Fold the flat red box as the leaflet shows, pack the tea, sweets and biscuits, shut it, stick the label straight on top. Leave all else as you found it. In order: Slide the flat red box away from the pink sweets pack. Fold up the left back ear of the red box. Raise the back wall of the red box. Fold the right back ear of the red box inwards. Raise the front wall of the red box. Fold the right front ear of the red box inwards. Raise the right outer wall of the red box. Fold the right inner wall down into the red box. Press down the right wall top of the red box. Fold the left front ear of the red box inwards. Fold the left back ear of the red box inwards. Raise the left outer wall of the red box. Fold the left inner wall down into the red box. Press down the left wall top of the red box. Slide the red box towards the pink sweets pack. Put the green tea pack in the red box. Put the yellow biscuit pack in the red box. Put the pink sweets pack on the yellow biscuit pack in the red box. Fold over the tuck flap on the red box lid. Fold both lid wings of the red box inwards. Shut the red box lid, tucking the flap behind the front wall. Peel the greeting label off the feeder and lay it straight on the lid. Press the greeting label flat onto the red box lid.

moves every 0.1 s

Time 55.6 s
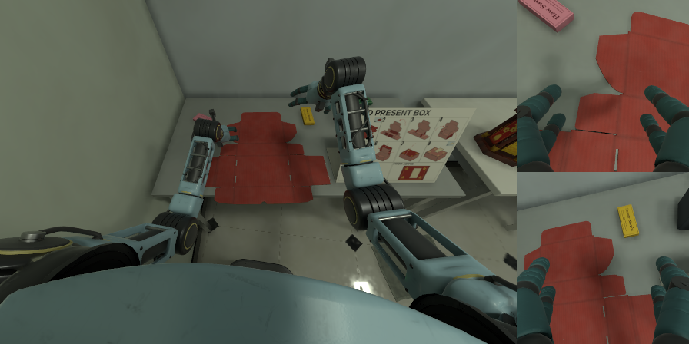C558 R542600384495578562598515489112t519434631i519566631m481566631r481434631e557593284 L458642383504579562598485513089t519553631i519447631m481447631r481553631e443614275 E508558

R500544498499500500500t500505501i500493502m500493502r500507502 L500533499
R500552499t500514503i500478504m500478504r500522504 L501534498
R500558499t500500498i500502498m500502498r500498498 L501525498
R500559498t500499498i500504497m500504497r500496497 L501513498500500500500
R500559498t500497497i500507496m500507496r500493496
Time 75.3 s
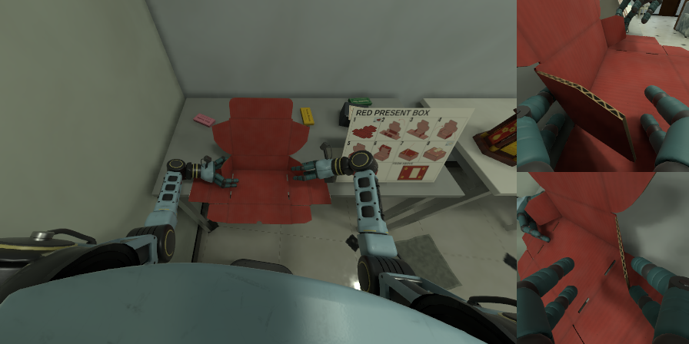C558 R536647341430565530568547556060t519462631i519538631m481539631r481462631e565617249 L469659349594531515517498401090t519553631i519447631m481446631r481553631e429616269 E508558

R460495476502501496500
R456497485502502496500i500499500 Lm500501500
R454500495502502495500
R455503505502502495500
R463503511502501496500i500497500m500501500 Li500507501
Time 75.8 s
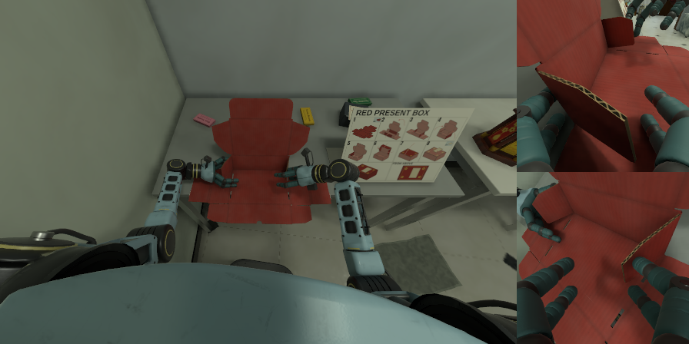C558 R519646335436569534573540556062t519462631i519540631m481538631r481462631e558619242 L469659349594531515517498401089t519553631i519447631m481446631r481553631e429616269 E508558

R476502511
R493497504501500500500i500497500
R512491492500499502500i500497500
R529484482499499503500
R542479476498498504500 Li500506501r500495502
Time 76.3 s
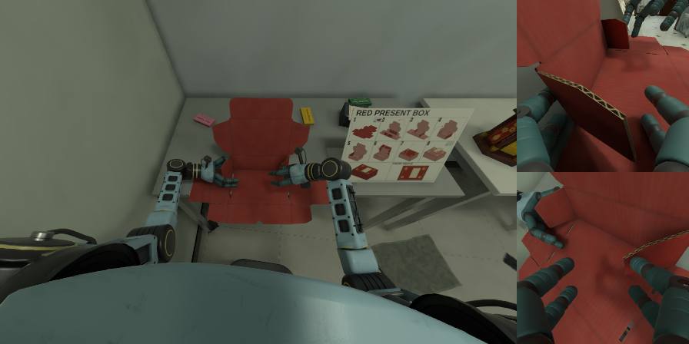C558 R517644336436569534573540556059t519462631i519537631m481538631r481462631e557619242 L469659349594531515517498401089t519553631i519447631m481447631r481554631e429616269 E508558

R548477476498498504500
R549478478498498504500i500501500
R540483480501497503500t500501500i500501500m500499500r500501500
R522492478506494501500 Lr500495501
R507503475512492498500t500502500i500496500m500496500r500503500 Lm500501500
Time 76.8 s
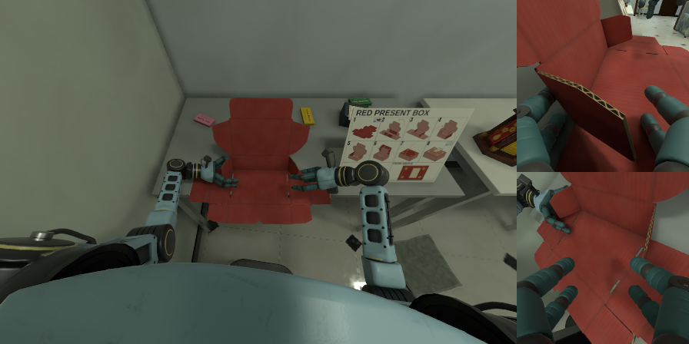C558 R533636327432566532570543557059t519462631i519537631m481538631r481462631e565619235 L469659349594531515517498401090t519553631i519447631m481447631r481553631e429616270 E508558

R497514472516490495500t500507500i500489499m500490499r500510499
R495521469519490493500t500503500i500496500m500496500r500504500
R496523466520489492500t500501500i500501500m500500501r500501500 Li500507501
R498521464521489492500t500499500i500503500m500502500
R499517463521488492500m500501500r500499500
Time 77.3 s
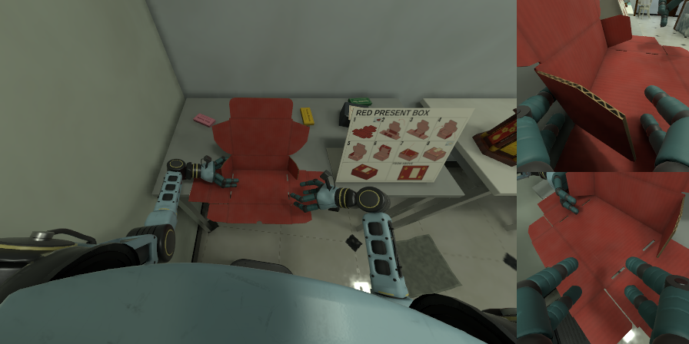C558 R533643314433563539562519576051t519466631i519533631m481534631r481467631e566618217 L469659349594531515517498401090t519553631i519447631m481447631r481553631e429616270 E508558

R500512464521488492500t500502500i500496500m500496500r500503500
R499508466521488492500t500506500i500491499m500491499r500509499
R498507469522488492500t500502500i500497500m500497500r500503500e499484460 Lr500495501
R497509473522488493500i500501500m500501500r500499500
R496513477522488494500t500499500m500502500r500498500 Lm500502501
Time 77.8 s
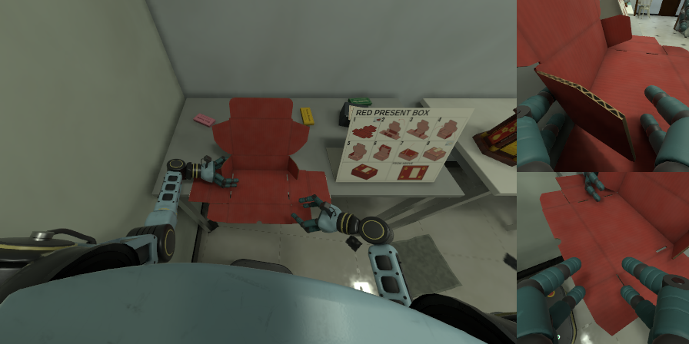C558 R532647301432557547549488586044t519469631i519529631m481529631r481471631e567612199 L469658349594531515517498401090t519553631i519447631m481447631r481553631e429616270 E508558

R495517481522488494500
R495520485522488494500t500502500i500497500m500497500r500503500
R495521488522487494500t500505499i500491499m500491499r500509499
R496522491521487494500t500502500i500497500m500497500r500503500 Lm500502500
R496521492521486493500i500502500m500502500r500498500
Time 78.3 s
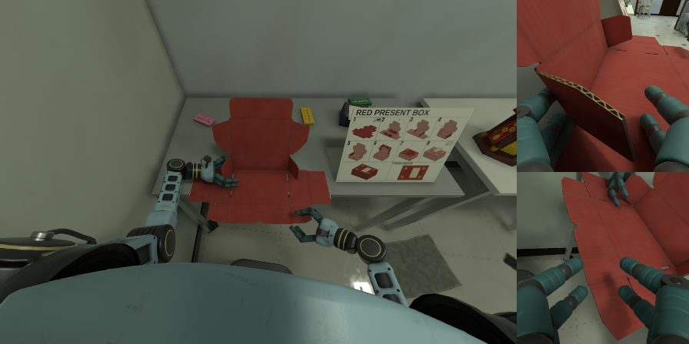C558 R530654294428548551532457585037t519472630i519525630m481525630r481475630e567608193 L469658349594531515517498401090t519553631i519447631m481447631r481553631e429616270 E508558

R496519494520486493500i500504501m500504501r500496501
R497516497521486492500
R497513500520486492500i500501500m500501500r500499500
R498510503521487492500 Li500508501
R498506506520487492500t500502500i500496499m500496499r500504499
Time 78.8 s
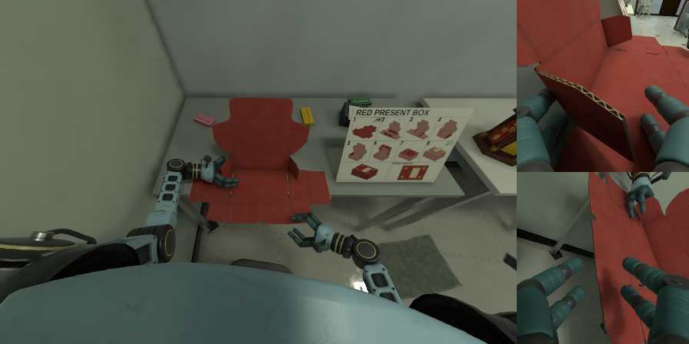C558 R529660293423541549510432573042t519471631i519529631m481529631r481471631e568609195 L469658349594531515517498401090t519553631i519447631m481447631r481553631e429616270 E508558

R498503509520489492500t500505499i500491498m500491498r500509498
R499500510516491493500t500502500i500497500m500497500r500503500 Lm500502500
R499499507511495495500t500499501i500502501m500502501r500498501
Rt500498501
Lr500495501
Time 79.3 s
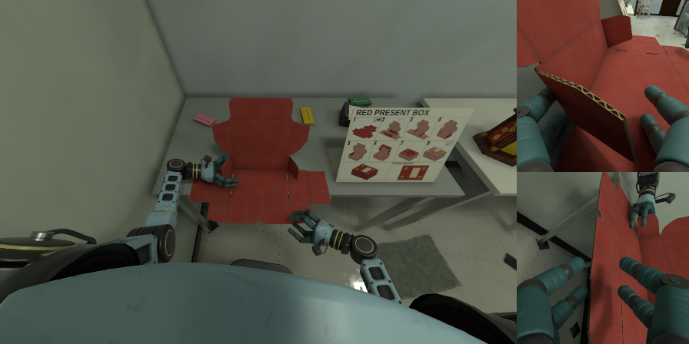C558 R528661296421537549496418557037t519472631i519526631m481526631r481474631e569611199 L469658349594531515517498401090t519553631i519447631m481447631r481553631e429616269 E508558

R500500501500500500500i500502500m500502500
Rr500499500
R499501501
R493504504
R485507509
R480509512
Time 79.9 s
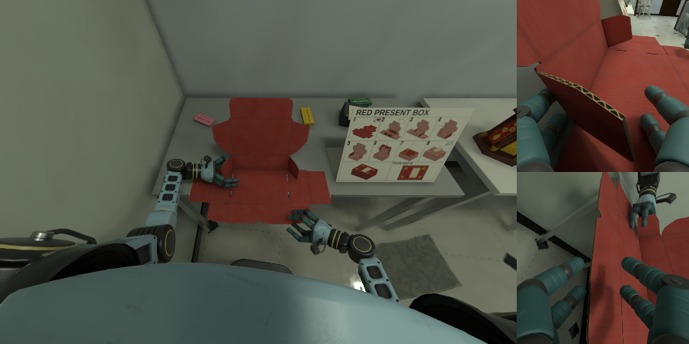C558 R527661296421537549496418557039t519472631i519528631m481528631r481472631e568612200 L469658349594531515517498401090t519553631i519447631m481447631r481553631e429616270 E508558

R479508513499500500500 Lm500502501
R483500509496500500500
R488489506491501500500
R493477505485502501500e505499502
R494469506480503501500e507500505
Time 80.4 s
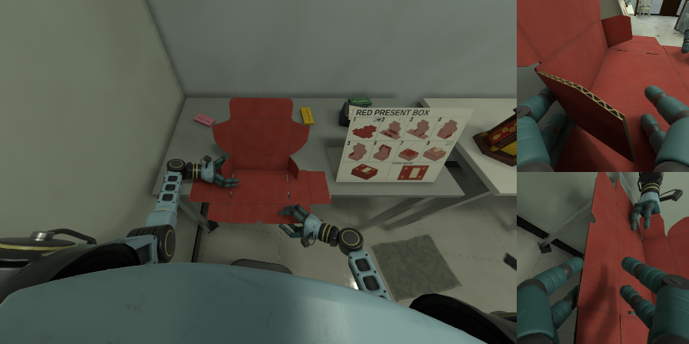C558 R520660300421541546497423564040t519472631i519528631m481528631r481472631e567614203 L469658349594531516517498402090t519553631i519447631m481447631r481553631e429616269 E508558

R495466512476504501500e506503512
R495467516475505500500e506507521
R495471520475507499500
R495477521476509499500r500505500 Lm500501500
R495483522476510499500r500507499
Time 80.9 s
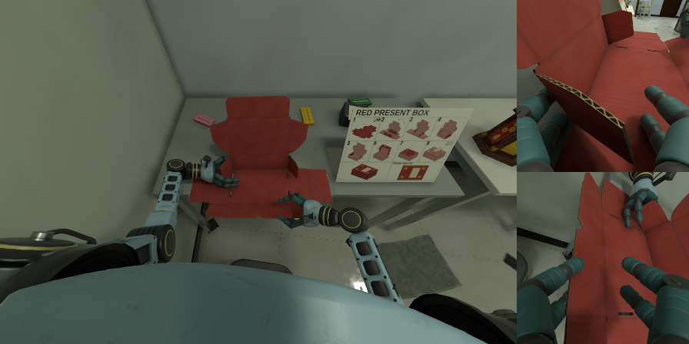C558 R518649306424555536503448585040t519472631i519528631m481528631r481466632e569616211 L469658349594531516518497402090t519553631i519447631m481448632r481553631e429616270 E508558

R496487522476511498500r500509499
R496490524476511498500r500510499
R496492525477511497500r500511499 L501509498m500500499
R496494528478512496500r500512498
R497497530478513495500r500513498
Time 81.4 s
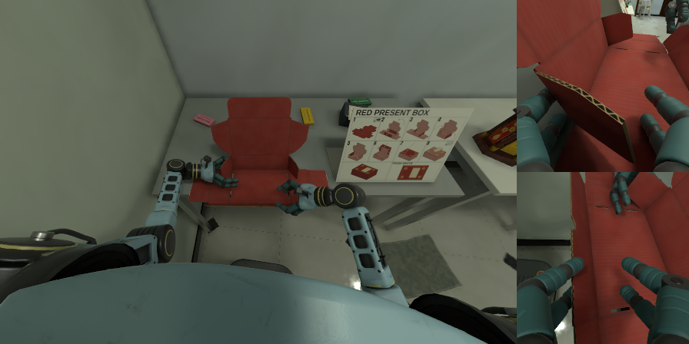C558 R517645314431568527516478596039t519473631i519528631m481528631r481466632e566619225 L469658349594531516517497402090t519553631i519447631m481448631r481553631e429616270 E508558

R497500536480512493500t500499500r500514498
R498504539483510491500r500513498 Lm500499500
R498507534488507491500r500513498
R499509524492505493500
R501504505498502497500t499495501r500514498
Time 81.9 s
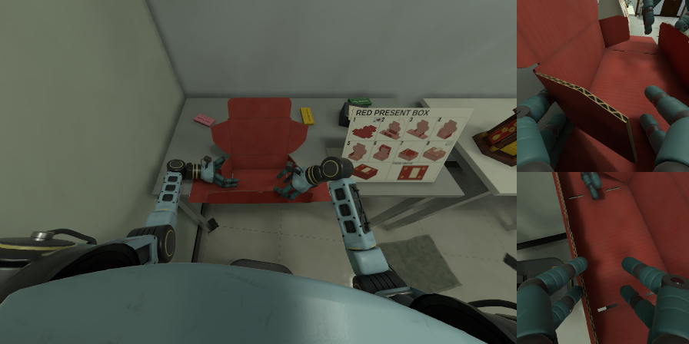C558 R517646327442579518527498596035t519477630i519528631m481528631r481469631e563619244 L469659349594531516518498402090t519553631i519447631m481448631r481553631e429616269 E508558

R504497487503499502500t499493501
R506492474506497505500t499492501r500515497
R509489469508496506500t499492501e507504462 Li500508501m500498501
R517489479507495504500t499494501 Lr500496501
R526490492505495502500t500501500
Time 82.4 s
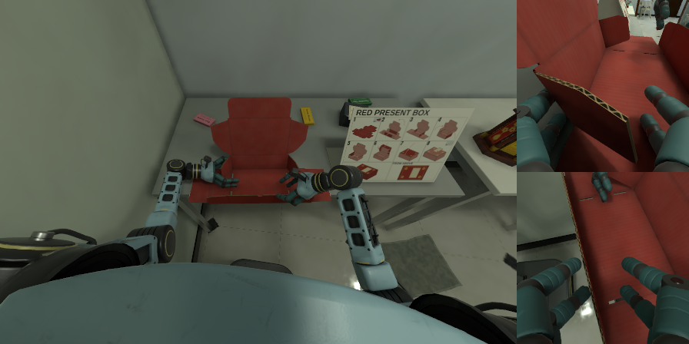C558 R519643320439576521526494596042t518469631i519528631m481528631r481478630e565620234 L469658349594531516518498402089t519553631i519447631m481448631r481553631e429616269 E508558

R543495500505496501500r500504499
R557501500506496501500t501503500r500502500
R567508493507497499500r500500501
R570514486508497497500t500501500r500499501 Lm500498499
R567520480508498496500r500498501e522491468
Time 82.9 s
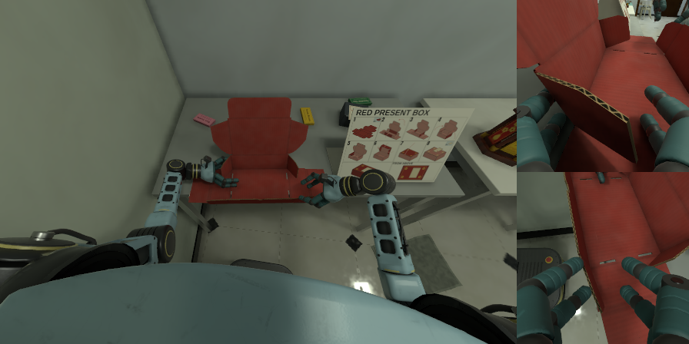C558 R538642318437574524522487597040t519472631i519528631m481528631r481479630e575617229 L469658349594531516518498402089t519553631i519447631m481448632r481553631e429616269 E508558

R563525477508499496500r500497500e516491466
R549528478507500497500r500496500
R532529480506501499500r500495500 Lm500497499
R509528485505501500500
R490525489503502500500 Li500507501
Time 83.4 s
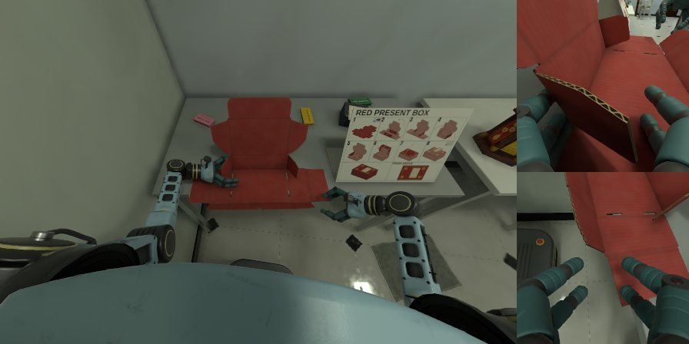C558 R559653309439573532521475595040t518472631i519528631m481528631r481474631e577615217 L469659349594531516517498402089t519553631i519447631m481447631r481553631e429616269 E508558

R478519494502501500500 Lr500497501
R473512498r500499500 Lm500498500
R475505502
R477500505
R484491512498500499500
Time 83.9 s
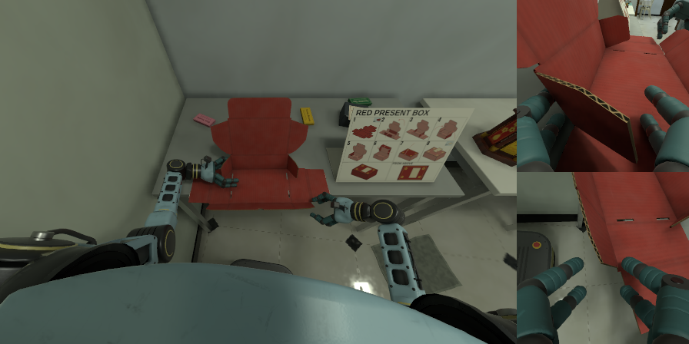C558 R550658308440572534522474594040t518472631i519528631m481528631r481472631e573616214 L469659349594531516518498402089t519553631i519447631m481446631r481553631e429616269 E508558

R489483520497499498500
R490477527495498497500 Lm500499500
R486474531494496496500
R477475530493496496500 Li500506501
R468478526493496496500
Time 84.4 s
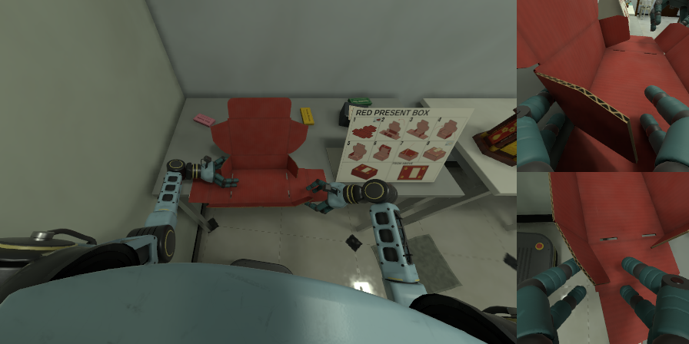C558 R544650318442577527517479596041t518471631i519528631m481528631r481472631e574617227 L469659349594531516518498402089t519553631i519447631m481446631r481553631e429616269 E508558

R460484519493496495500
R455491512493497495500
R455498504494497495500 Lm500499500
R457504497495498497500t501501499e480504510
R469505494
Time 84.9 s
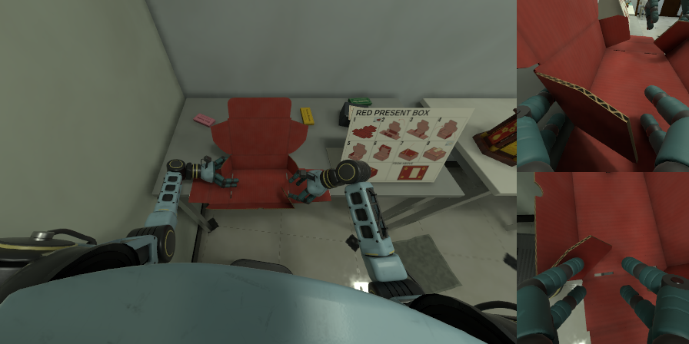C558 R530647322446582518512487598040t518472631i519528631m481528631r481472631e569618239 L469659349594531516518498402089t519553631i519447631m481447631r481553631e429616269 E508558

R484504494
R506496497501500501500
R526490500502501501500
R540487501503502502500t500499501
R547489499504502503500
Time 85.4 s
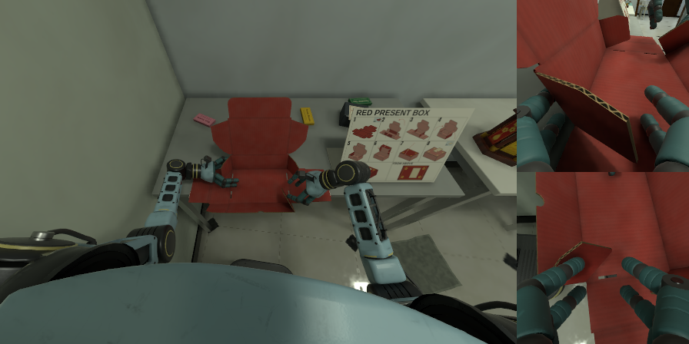C558 R530645321446582518512487598039t519473631i519528631m481528631r481472631e570618238 L469658349594531516518498402089t519553631i519447631m481447631r481553631e429616269 E508558

R549494493504502504500t500499501 Li500505502
R549500488505502504500
R537503489504502503500
Lm500500499
R508501498 Li500507501
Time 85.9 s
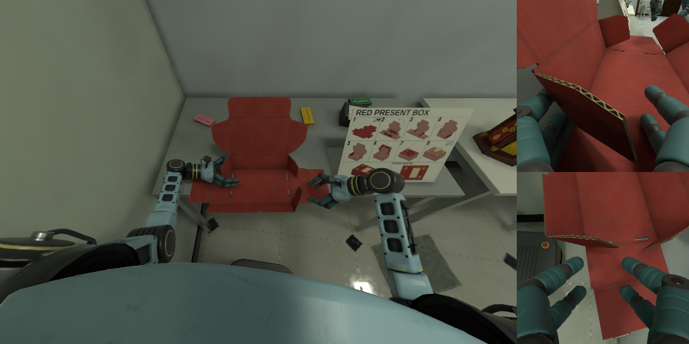C558 R547644318442578524516482597040t519472631i519528631m481528631r481472631e576617230 L469658349594531516518498402091t519553631i519445632m481446631r481553631e429616269 E508558

Li500508501
hold
Lm500500501
R499500500 Li500508500
hold
R498501501
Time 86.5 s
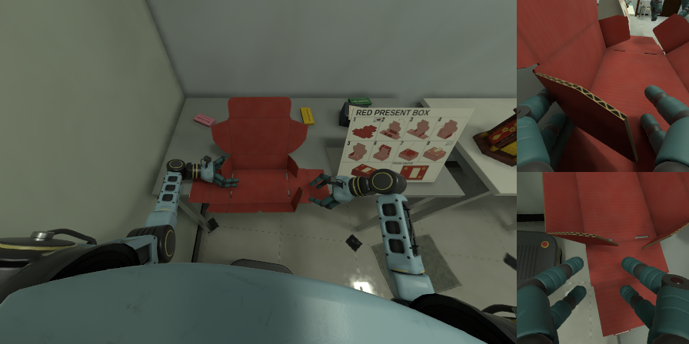C558 R548644318442578524516482597040t519472631i519528631m481528631r481472631e577617230 L469658349594531516518498402090t519553631i519447631m481447631r481553631e429616269 E508558

hold
R499501502
Li500507501
Lr500496501
hold
hold
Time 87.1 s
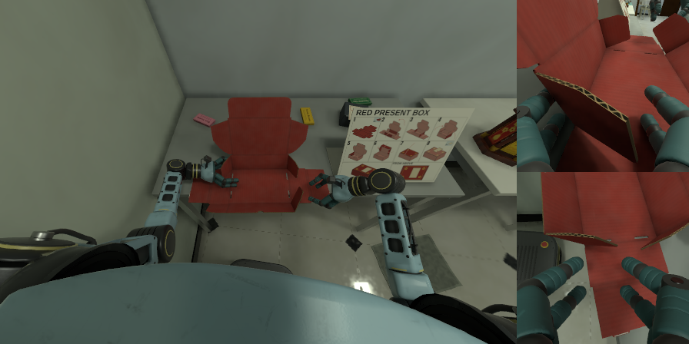C558 R547645318442578524516482597040t519472631i519528631m481528631r481472631e576617230 L469658349594531516518498402089t519553631i519447631m481447631r481553631e429616269 E508558

R501506495507499501500t500498499i500503500m500503500r500497500
R502512491514498503500t500495499i500505500m500505500r500494500
R502517488519498504500t500495500 Li500506501
R501519489521499505500t500495500i500506500m500506500r500494500
R501520490520500505500t500496500 Lr500495500
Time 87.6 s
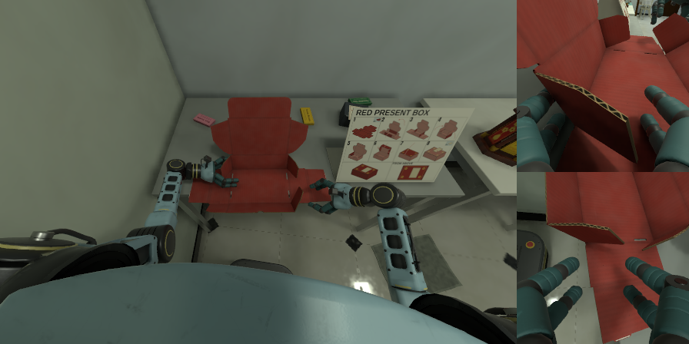C558 R548649315439570536515466593050t519467631i519533631m481533631r481467631e574617220 L469658349594531516518498402089t519553631i519447631m481447631r481553631e429616269 E508558

R501521491520501505500t500495500i500506500m500506500r500495500
R501521492519501504500 Li500506502
R501520492519502503500t500495500i500506500m500506500r500494500
R501519493518503502500i500504500m500504500e478498480
R501517493518504501500t500495500i500505500m500505500r500494500 Lr500496501
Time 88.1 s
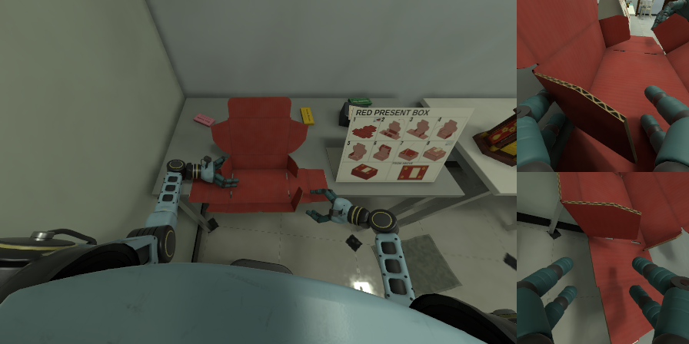C558 R548657313436554554519443580064t519460631i519540631m481540631r481460631e567616209 L469659349594531516518498402090t519553631i519446631m481446631r481553630e429616269 E508558

R500517494518504500500i500504500m500504500 Li500508501r500496502
R499517493518504499500t500495500i500505500m500505500r500495500
R498516494517505498500i500504500m500504500
R498514494517506497500t500495500i500505500m500505500r500495500
R498514494517506497500i500504500m500504500r500496500
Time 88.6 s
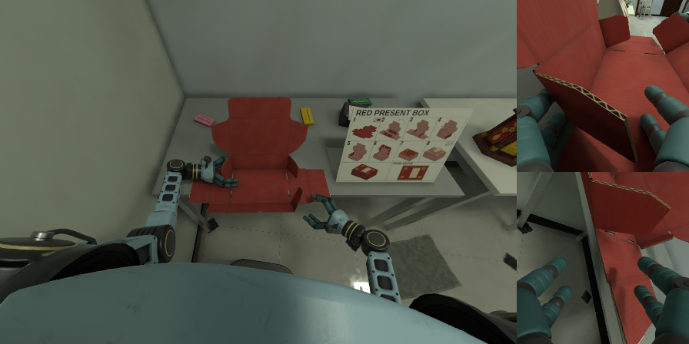C558 R548662310439541568522426564075t519454631i519545631m481545631r481455631e558615204 L469659349594531516518498402090t519553631i519447631m481447631r481553631e429616269 E508558

R497514493517506496500t500495500i500505500m500505500r500495500
R497515493517506496500i500505500m500504500r500496500 Lm500501499
R496515493516506496500t500495500i500506500m500506500r500494500
R496515493516506497500 Li500508500
R497516493515505497500t500495500i500505500m500506500r500494500
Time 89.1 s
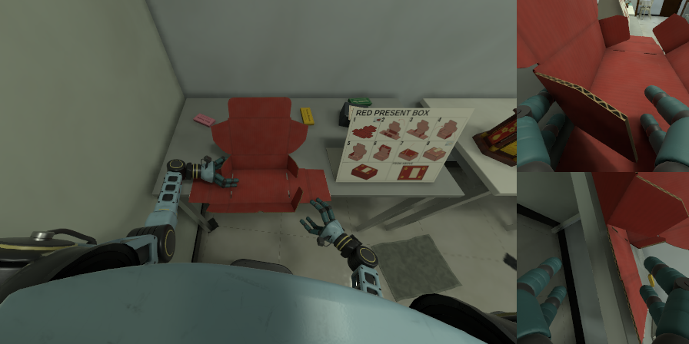C558 R547668308448524582523412541090t519447631i519553631m481553631r481447631e548615204 L469659349594531516518497402090t519553631i519447631m481447630r481553631e429616269 E508558

R497518493514505496500i500504500 Lr500495501
R497519493513504496500t499495500i500506500m500505500r500495500 Lm500500501
R497521495512504496500m500504500r500496500
R497523497512503495500t500495500i500505500m500505500r500495500 Li500507501
R496526502511503493500r500496500
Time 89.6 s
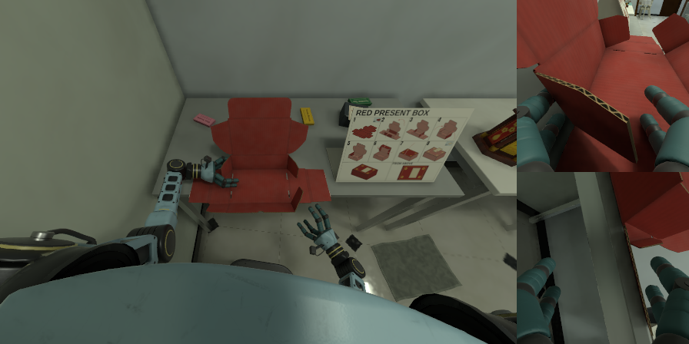C558 R546676305454510588520404521104t518440631i519560631m481560631r481440631e544617210 L469659349594531516517498402089t519553631i519447631m481447631r481553631e429616270 E508558

R494527507510502492500t500497500i500503500m500503500r500497500
R493523511507502492500 Lm500501500r500496501
R492517514504501493500 Li500507502
R490510519
R489505523
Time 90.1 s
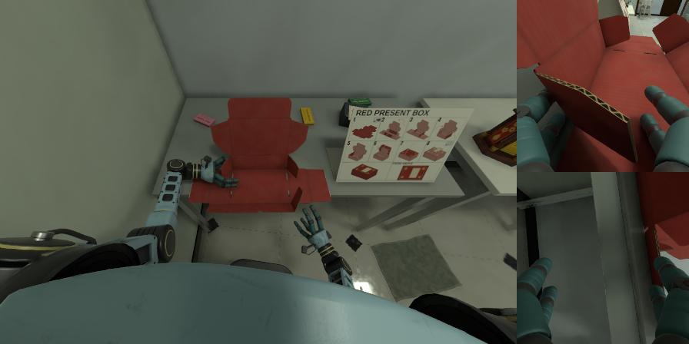C558 R543684309457505590511401511110t518437631i519563631m481563631r481437631e545619221 L469659349594531516517498402089t519553631i519447631m481447631r481553631e429616269 E508558

R489502523500500499500
R490500521 Li500507501m500501501
R494497514499500500500
R498494508498500501500
R502489502496500504500 Li500506501
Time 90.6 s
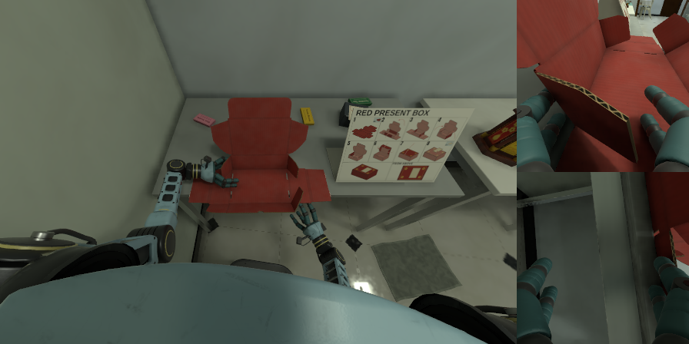C558 R540684317457505590511401511109t518437631i519563631m481563631r481437631e544620226 L469659349594531516518498402089t519553631i519447631m481447632r481553631e429616269 E508558

R504487499493500507500 Lm500501500
R504484498490499512500
R502482498487497516500
R501481498486497519500i500507498
R501481498485496520500i500508497
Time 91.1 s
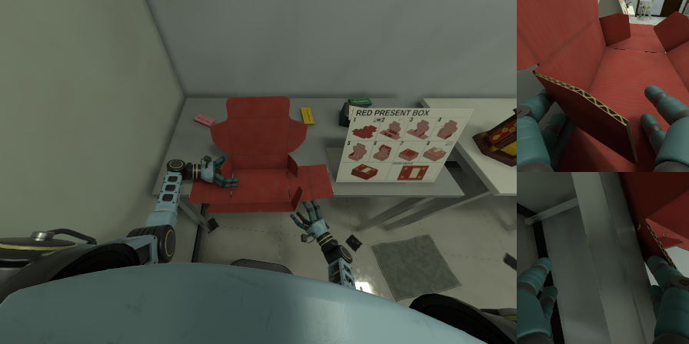C558 R541678316453511588526407525103t518437631i519557633m481563631r481437631e543619218 L469659349594531516518497402089t519553631i519447631m481447631r481553631e430616269 E508558

R501481498485497520500i500510496
R500481498485496520500i500511496
R500481498485496520500i500511496
R500482498484496521500i500510496 Li500506500
R500483498484496521500i500509497e518499490 Lm500500499r500495500
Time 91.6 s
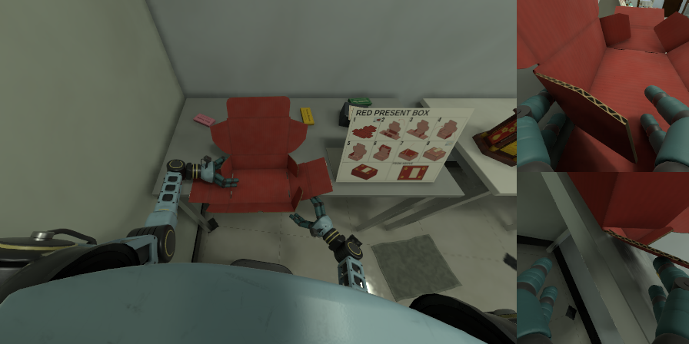C558 R541670315445515582548425546110t518437631i519563631m481563631r481437631e547618212 L469659349594531516518497402089t519553631i519447631m481447631r481553631e429616269 E508558

R500483499484496520500
R499483500485496520500
R499483500485497520500i500503499 Li500506501r500495501
R499484500485497520500i500501500
R499484500485496520500i500499500 Lm500501501
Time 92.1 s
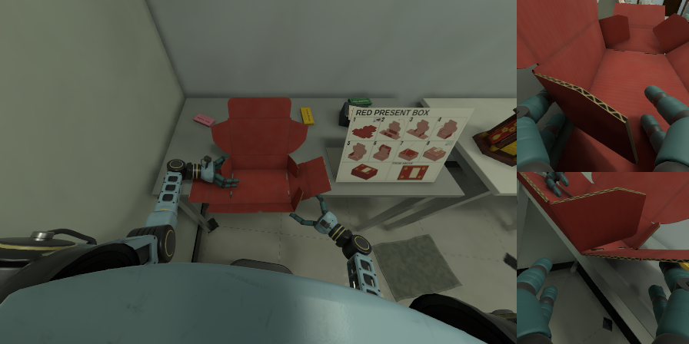C558 R541664314438516576562451561112t518437631i519568629m481563631r481437631e554617210 L469659349594531516517498402090t519553631i519447631m481447630r481553630e429616269 E508558

R498484500485496520500 Lr500495502
R498484500485496519500i500498501
R497485501487497516500i500498501
R497487502489497512500i500497501
R492489505492499506500i500497501
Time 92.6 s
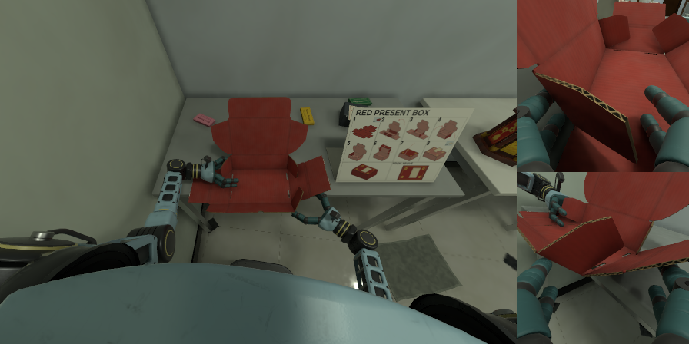C558 R540657314430514570568484572112t518437631i519566630m481563631r481437631e559617210 L469659349594531516517498402090t519553631i519447631m481447631r481553631e429616269 E508558

R487490509494500501500i500497501
R484489514495500497500i500497501
R483489519495500495500 Li500507502
R484489525494500493500 Lm500501501
R486491527494501493500i500497501
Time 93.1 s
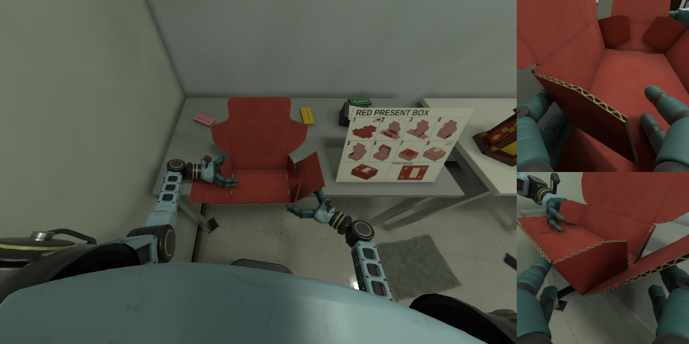C558 R535654319430520568568489573112t518436631i519565630m481563631r481437631e560618211 L469659349594531516517498402090t519553631i519446631m481447631r481553631e429616270 E508558

R490494522t501501501i500496501
R495497513498501497500 Li500508501
Rt501503501 Lm500501500
Ri500497501
R499500502t500504501 Li500508501
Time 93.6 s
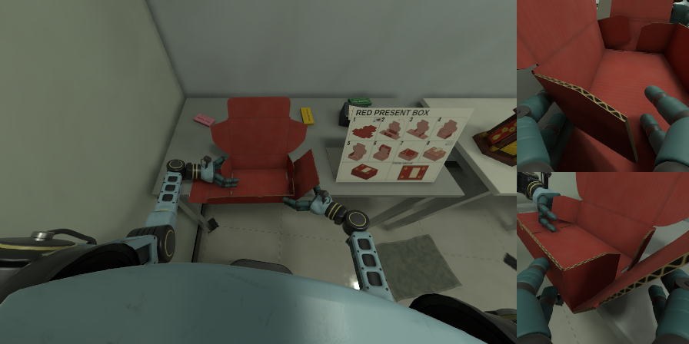C558 R532652325431527568567488573111t519435630i519563631m481563631r481437631e561618214 L469659349594531516518498402090t519553631i519446631m481447632r481553631e429616269 E508558

hold
Rt500504501i500498501
L501507497507501502500i500508501
R498500501t501504502 L501505496511501503500i500509501m500501499
R493499501498500498500t501505502i500499501 L501504495515501503500
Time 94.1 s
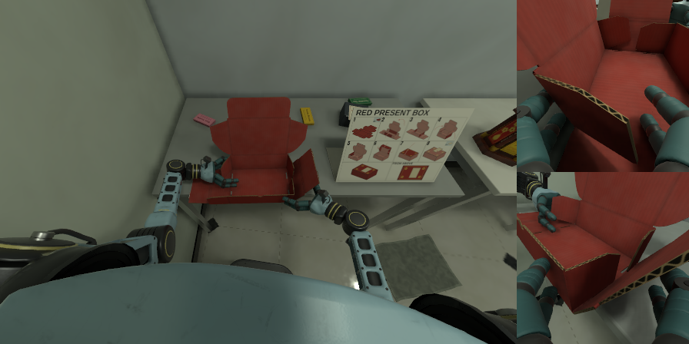C558 R532652325431527568567488573110t518436631i519563631m481563631r481437631e561618214 L469658349594530517518500402090t519553631i519447631m481448631r481553631e429617269 E508558

R488497501497501497500 L501503495517500503500m500500499
R483496501496501495500 L501503495518500502500m500499500r500496501
R481496501495501494500 L501503495517500502500
R480496501495500493500 L501505497514500502500i500507501
R480496501496500492500i500496501 Lr500498501
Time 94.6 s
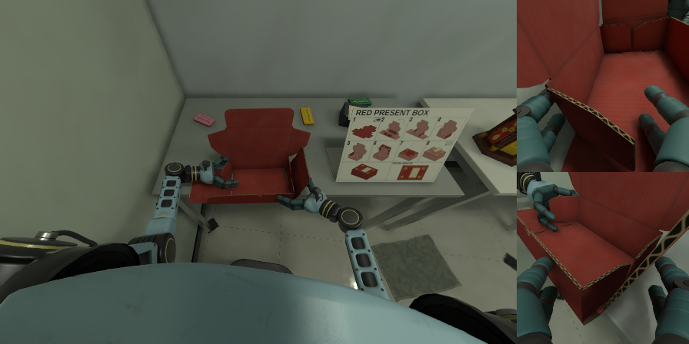C558 R527650325434535566567488573110t519438632i519564631m481563631r481437631e561618214 L469656347594528521518515403088t519553631i519448631m481447631r481551631e430618265 E508558

R480496501497499491500t500502501
R481497502497499491500
R487498502498500493500t500501500 Li500506501r500499501
R492499502 Li500505501
Ri500493503
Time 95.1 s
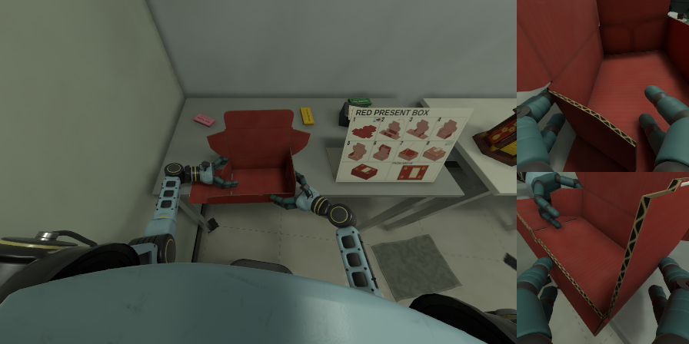C558 R521649325438543565566484574112t519438631i519567630m481563631r481437631e559618214 L468656347594527522518517403088t519553631i519448631m481447631r481552631e430618264 E508558

R496501501500499499500i500492503 Lr500500501
Rt500501500i500490504 Li500505501
Ri500489504
Rt499500500i500488504 Li500504501r500501500
R497501501498499496500i500487504
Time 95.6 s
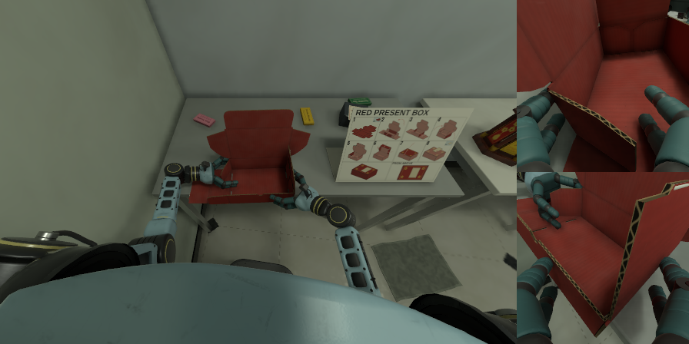C558 R521649325438543565566483573112t519438631i519568630m481563631r481437631e558618214 L468656347594527522517517403089t519553631i519448631m481447631r481551632e430618264 E508558

R496501501496498489500i500486504
R495501501494498483500i500485504 Lr500502500
R494500501493498479500t501500500i500484504 Li500504501
R493500501492498478500i500483505
R493500501491497478500i500481505
